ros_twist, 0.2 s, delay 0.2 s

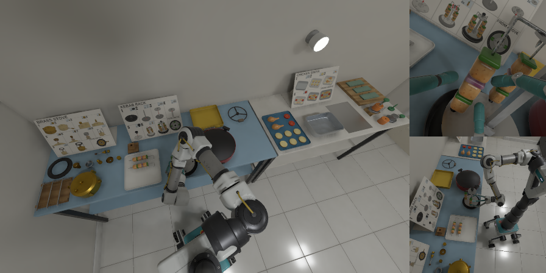R 529 -98 103, 90 -24 -36, -25 -97 1, 47, tips 0 -37 200, 22 15 198, -22 15 198. Base. Camera 39 -39 1130, 46 -27 -85, -50 -86 0

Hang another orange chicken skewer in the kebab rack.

twist: {linear: {x: -0.019, y: 0.008, z: 0.005}, angular: {x: 0.00, y: 0.00, z: 0.00}}
gripper: {position: 0.052}
thumb: {thumb_x: 0.000, thumb_y: 0.006, thumb_z: 0.002}
index: {index_x: 0.000, index_y: 0.000, index_z: 0.000}
middle: {middle_x: 0.000, middle_y: 0.000, middle_z: 0.000}
cmd_vel: {linear: {x: 0.000, y: 0.000}, angular: {z: 0.00}}
